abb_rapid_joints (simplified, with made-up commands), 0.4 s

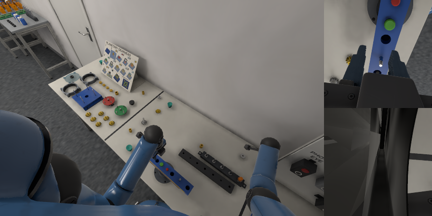R joints 18 25 55 -17 -78 82, 538 -433 35, -4 -28 -96, -99 13 0, 21. L joints -14 -9 124 1 -112 -97, 365 141 163, 4 -2 -100, -93 37 -5, 40. Torso joints 838. Base. Camera 101 27 908, 59 20 -78, 32 -95 0
T_ROB_R: MoveAbsJ [18.4,24.8,55.3,-16.7,-77.7,82.4], v10, fine, tool0;
T_ROB_R: g_MoveTo 20.7;
T_ROB_L: MoveAbsJ [-14.4,-9.0,123.5,0.7,-111.8,-97.3], v10, fine, tool0;
T_ROB_L: g_MoveTo 40.4;
Set_torso [838.4];
Set_base [0.0,0.0,0.0];

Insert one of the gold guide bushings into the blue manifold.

T_ROB_R: MoveAbsJ [18.9,25.1,54.6,-16.1,-77.1,81.8], v10, fine, tool0;
T_ROB_R: g_MoveTo 9.4;
T_ROB_L: MoveAbsJ [1.6,-1.6,114.1,-0.1,-112.1,-113.7], v300, fine, tool0;
Set_base [0.0,-0.1,0.0];
